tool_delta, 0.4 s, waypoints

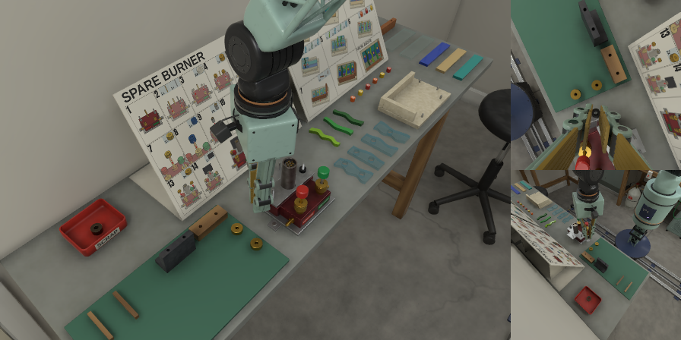R 10 656 542, -1 100 0, -28 0 96, 14. Camera 753, 0 73 69, 100 0 0

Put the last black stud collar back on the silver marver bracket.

R462532492500499497486
